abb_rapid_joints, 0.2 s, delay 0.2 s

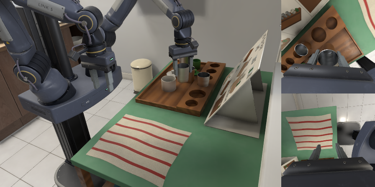R joints -25 14 -7 110 -19 64 -66, 381 -147 219, 0 0 -100, -100 -8 0, 49. L joints 9 35 17 91 -34 62 -17, 507 216 138, 0 0 -100, -65 -76 0, 57. Torso joints 509. Base. Camera 889 -600 571, -53 68 -51, 82 56 -10
T_ROB_R: MoveAbsJ [-25.5,13.9,-6.9,110.3,-19.4,64.1,-66.0], vmax, fine, tool0;
T_ROB_R: g_MoveTo 49.4;
T_ROB_L: MoveAbsJ [9.1,35.2,17.1,90.7,-34.3,61.9,-16.8], vmax, fine, tool0;
T_ROB_L: g_MoveTo 56.8;
Set_torso [508.5];
Set_base [0.0,0.0,0.0];

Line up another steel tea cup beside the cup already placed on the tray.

T_ROB_L: MoveAbsJ [17.6,35.5,16.2,79.2,-32.2,68.1,-31.9], vmax, fine, tool0;
T_ROB_L: g_MoveTo 47.0;
Set_base [0.2,-0.1,0.0];
